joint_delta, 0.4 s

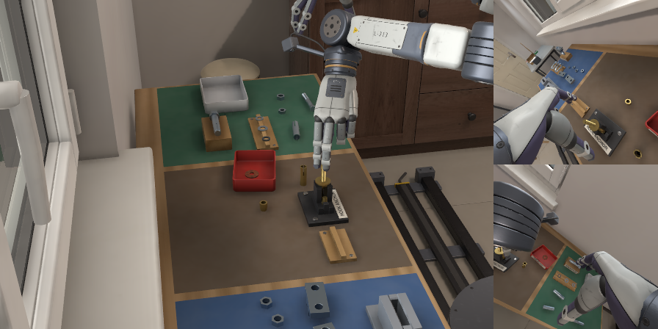R joints 106 37 -73 102 74 -97 61, 559 -132 293, 0 0 -100, 100 0 0, 96, tips 15 -12 123, 21 106 124, 4 106 125, -13 107 122, -28 104 102. L joints 111 12 -111 78 85 -103 127, 613 106 147, 0 0 -100, -37 -93 0, 96, tips 15 12 123, 24 -103 125, 6 -105 125, -9 -40 66, -21 -39 59. Torso joints 574. Camera 910 1275 867, -10 -84 -53, -99 14 -3

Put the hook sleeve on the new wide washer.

L505498507508485518458475t500482501i500510500m500520500l500500500
